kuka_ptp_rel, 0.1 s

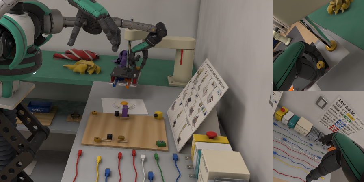R joints 12 98 35 94 97 -95 9, 394 -472 456, 0 0 -100, 100 0 0, 96, tips 15 -12 123, 21 106 124, 4 106 125, -13 107 122, -28 104 102. L joints 97 44 -111 29 -91 115 -32, 471 556 138, 1 0 -100, 98 -22 1, 20, tips 15 -30 124, 24 -64 125, 7 -65 125, -10 -40 66, -21 -39 59. Torso joints 295. Base. Camera 566 -1638 713, -4 95 -31, 99 7 8

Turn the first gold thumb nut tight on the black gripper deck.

R: PTP_REL {A1 0.04, A2 -0.05, A3 0.01, A4 0.01, A5 -0.03, A6 -0.04, A7 -0.01}
L: PTP_REL {A1 1.10, A2 2.03, A3 -0.40, A4 4.79, A5 -0.98, A6 -0.82, A7 -0.63}
L: GRIP(1.3)
L: SET_thumb({thumb_x -0.1, thumb_y -3.0, thumb_z -1.2})
L: SET_index({index_x 0.0, index_y 1.4, index_z -0.5})
L: SET_middle({middle_x 0.0, middle_y 1.4, middle_z -0.6})
L: SET_little({little_x 0.5, little_y 0.0, little_z -1.1})
